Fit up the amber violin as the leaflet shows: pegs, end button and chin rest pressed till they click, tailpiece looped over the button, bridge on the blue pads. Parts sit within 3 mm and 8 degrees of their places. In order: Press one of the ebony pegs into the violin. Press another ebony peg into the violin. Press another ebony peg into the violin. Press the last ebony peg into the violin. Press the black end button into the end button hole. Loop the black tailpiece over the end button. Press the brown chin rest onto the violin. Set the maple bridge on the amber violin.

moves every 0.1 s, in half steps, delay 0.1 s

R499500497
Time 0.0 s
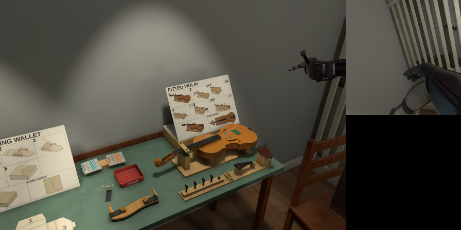C529 R641599544466544583586479546081t513490603i518589604m503590605r489590602l476588586e695576469

R499496497
R499486497e500488500
R496474498e500474500
R496460498e500460500
R499452497e500456500
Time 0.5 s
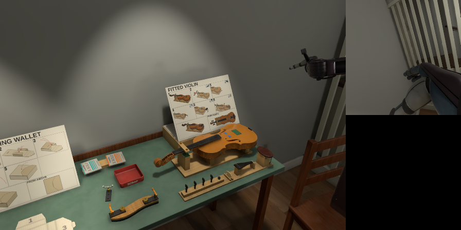C529 R641594544466544583586479546081t513490603i518589604m503590605r489590602l476588586e695572468

R499442497e504454497
R499444497e501456498
R499454497e500458500
R497460496e500458500
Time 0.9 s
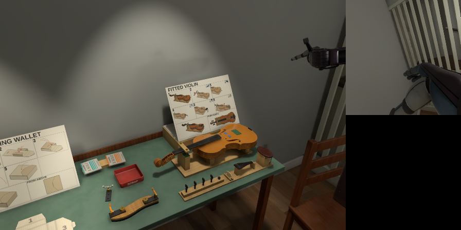C529 R641584544466544583586479546081t513490603i518589604m503590605r489590602l476588586e695563468

R498460499e501458503
R498456499e500456500
R499454497e500456500
R497456496e500456500
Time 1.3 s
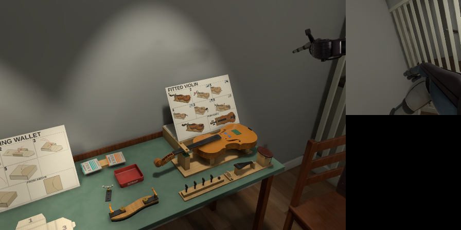C529 R641576544466544583586479546081t513490603i518589604m503590605r489590602l476588586e695554468

R497458496e502456501
R496454498e500454500
R499454497e502454501
R499452497e502454501
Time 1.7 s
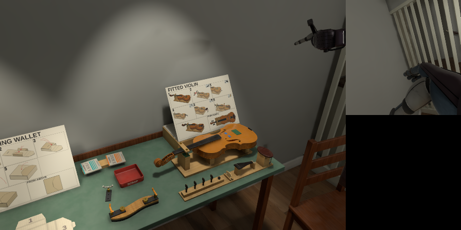C529 R641566544466544583586479546081t513490603i518589604m503590605r489590602l476588586e695545468

R499452497e502454501
R497454496e500454500
R497460496e499454502
R496468498e499458502
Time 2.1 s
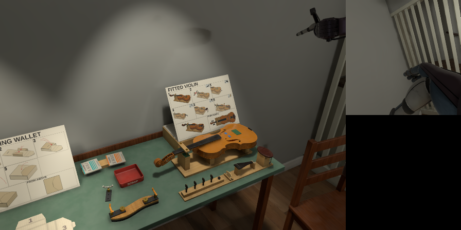C529 R641558544466544583586479546081t513490603i518589604m503590605r489590602l476588586e695536468

R498480499e501472503
hold
hold
hold
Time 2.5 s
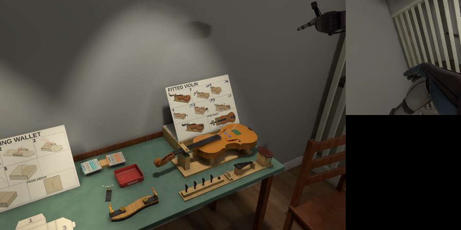C529 R641555544466544583586479546081t513490603i518589604m503590605r489590602l476588586e695532469

hold
hold
B501502500
B503505501
B505510502
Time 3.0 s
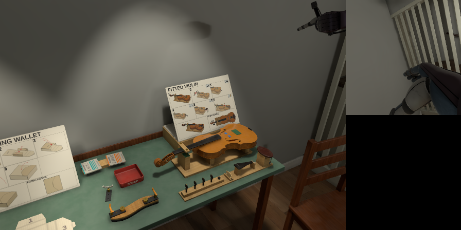C529 R641555544466544583586479546081t513490603i518589604m503590605r489590602l476588586e694532469

B508516503
B511521503
B513525504
B515529505
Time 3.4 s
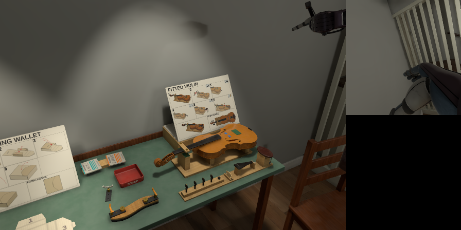C529 R630555544465544583586479547081t513490603i518589604m503590605r489590602l476588586e684532469

B517534506
B520538506
B521542507
B524546508
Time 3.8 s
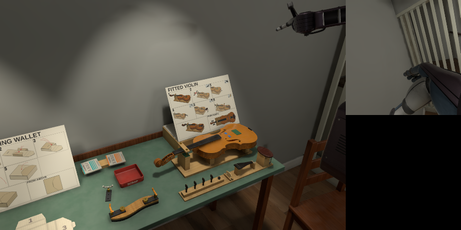C529 R610555543464544582585479549081t513490603i518589604m503590605r489590602l476588586e665532469

B525550508
B527553508
B528556509
B530559510
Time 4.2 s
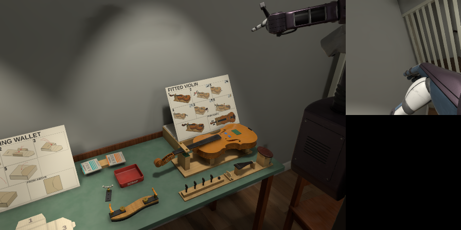C529 R582555541462544581584479551081t513490603i518589604m503590605r489590602l476588586e639532468

B531561510
B532563510
B533565511
B535568512
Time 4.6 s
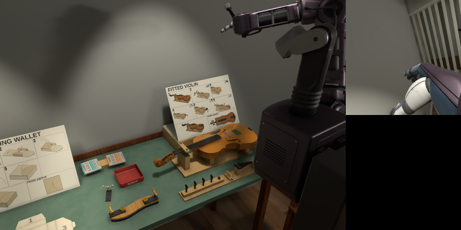C529 R548555538459544580582479553081t513490603i518589604m503590605r489590602l476588586e608532467

B535568512
B535569511
B535569511
B535569511
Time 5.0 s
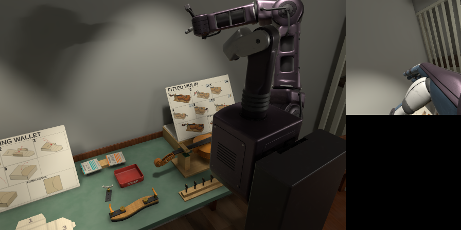C529 R515555534457544579580479555081t513490603i518589604m503590605r489590602l476588586e573532464

B535568511
B535569512
B534567512
B534568511
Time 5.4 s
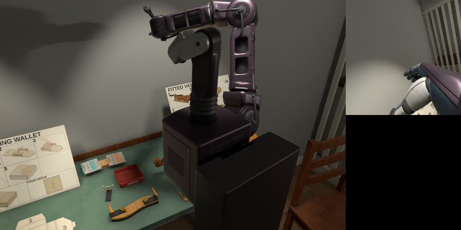C529 R479555529454544577579479558081t513490603i518589604m503590605r489590602l476588586e539532461

B533566510
B532564510
B531562511
B530559510
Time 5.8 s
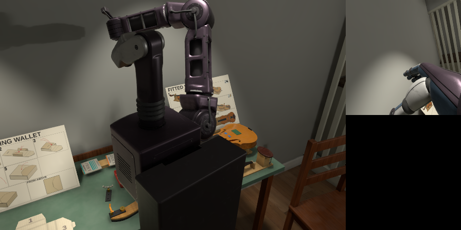C529 R444555522452544576577479561081t513490603i518589604m503590605r489590602l476588586e507532456

B528555509
B527552509
B526549508
B524545507
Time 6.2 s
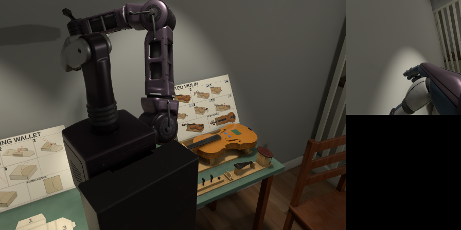C529 R415555516450544575575479563081t513490603i518589604m503590605r489590602l476588586e481532452

B521542507
B518537507
B517534506
B515528504
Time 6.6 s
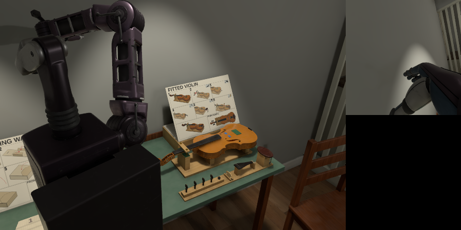C529 R394555510449544574574479564081t513490603i518589604m503590605r489590602l476588586e462532448

B513524504
B510519503
B507515502
B505510501
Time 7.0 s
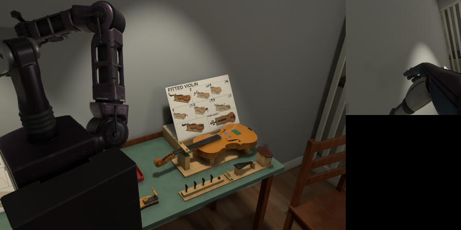C529 R382555507448544573573479565081t513490603i518589604m503590605r489590602l476588586e452532446

hold
hold
hold
hold
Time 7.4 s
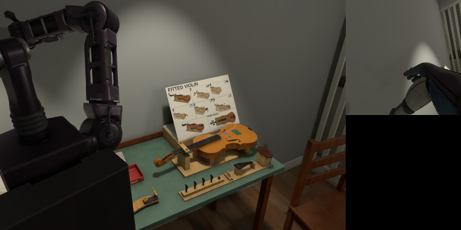C529 R380555507448544573573479565081t513490603i518589604m503590605r489590602l476588586e450532446

hold
hold
hold
Ri499500500m500492500r500497501
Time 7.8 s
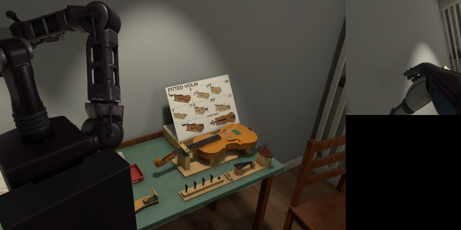C529 R380555507448544573573479565081t513490603i518589604m503590605r489590602l476588586e450532446

Ri497500500m500471494r500480500l501490505
Ri496500500m501453476r501451484l504464503
Ri496500500m502458464r502449462l506447484
Rm502476467r502466457l505457462
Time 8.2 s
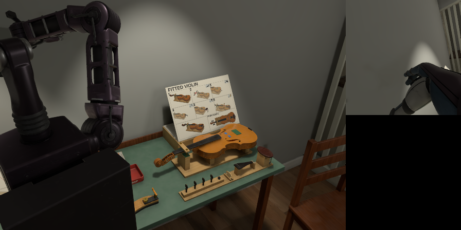C529 R380555507448544573573479565068t513490603i515589604m503551592r490554596l479564592e450532446

Rr501490469l502481462
Rm500498493l501497480
Rm500499495
Rm500500496r500500498l500500498
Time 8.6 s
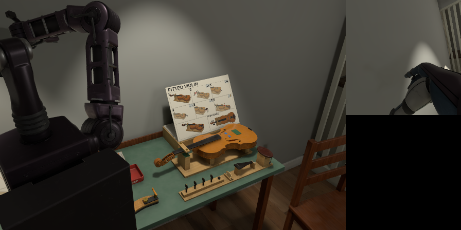C529 R380555507448544573573479565060t513489603i513588604m505537566r491533557l482532553e450532446

R493506496497498501500l500500498
R485520495493494501500
R473540491487490503500l500500499e496516527
R461560485480486504500e493526541
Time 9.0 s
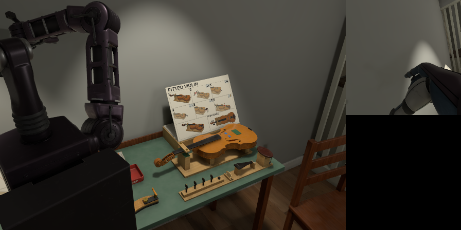C529 R378559506445547569571483568060t513489603i513588604m505537562r491533556l482532551e450534448

R450578480474482507500e490538553
R446590473469478509500e490546560
R444600464461476512500e493558568
R447604454454476515500e496570572
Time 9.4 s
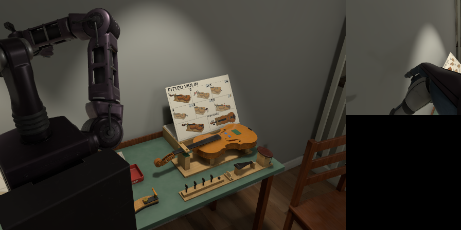C529 R367576501434556550561502579060t513489603i513588604m505537562r491533556l482532551e447542459

R453604450450476520500e501582574
R461600447448478524500e508594575
R471590446445482526500e515602570
R484580447444486528500e523610562
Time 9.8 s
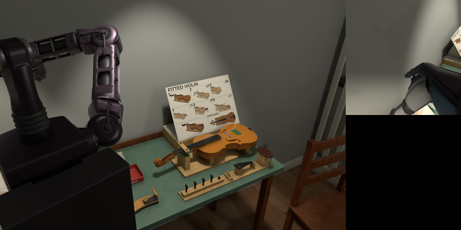C529 R359594491422558523549534581060t513489603i513588604m505537562r491533556l482532551e448560474

R497566456443490530500e533616554
R510556467445496531500e543616544
R522546478449502531500e549614531
R532536489452508530500e557608519
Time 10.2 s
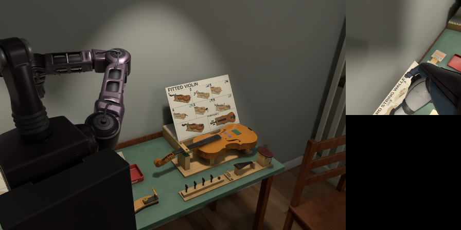C529 R359607483410545499535570562060t513489603i513588604m505537562r491533556l482532551e455582483

R542528501457512528500e565598508
R549524509463516526500e568586498
R556520514468518524500
R556516517472518520500
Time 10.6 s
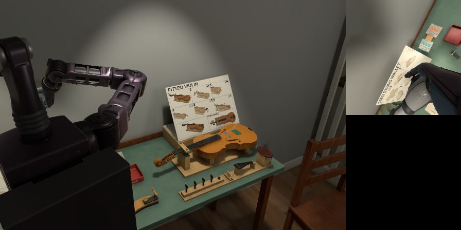C529 R368612484403526498524590536060t513489603i513588604m505537562r491533556l482532551e468599483

R558512518479518516500
R556510517483518512500e556550476
R553508515487518509500e546560478
R545508513490516506500e544542479
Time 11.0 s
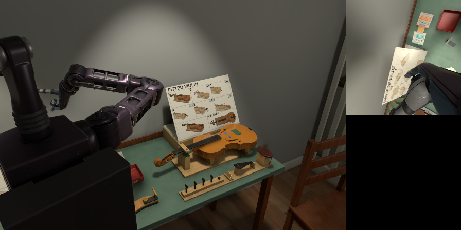C529 R381614489402515509517597518060t513489603i513588604m505537562r491533556l482532551e481607478

R537502511493512505500e541514480
R529500505496510504500e530506484
R521500502496508503500e524502487
R513500502e515500492
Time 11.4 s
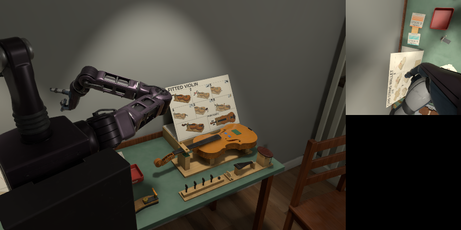C529 R387615491402513516515598513060t513489603i513588604m505537562r491533556l482532551e487609475

hold
hold
hold
hold
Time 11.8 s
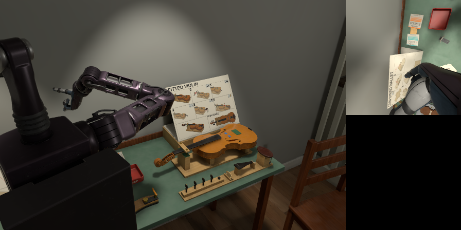C529 R388615491402513516515598513060t513489603i513588604m505537562r491533556l482532551e488609475

hold
hold
R498498495
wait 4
R496502496497500501500
R491504491495498502500
